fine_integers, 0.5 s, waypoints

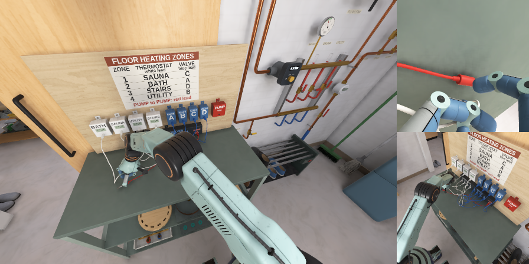R 501 446 27, -17 41 -90, -32 84 44, 32, tips 0 28 101, 19 11 132, -19 11 133. Base. Camera 53 186 685, 72 -21 -66, -29 -96 0
50072,44586,2660,5471,-29249,-6741,3226,0,2822,10129,1907,1125,13245,-1889,1132,13252,0,0,0

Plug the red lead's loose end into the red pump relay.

49863,44830,3,5315,-29384,-6727,3223,0,2861,10209,1911,1135,13238,-1895,1140,13245,0,2,0
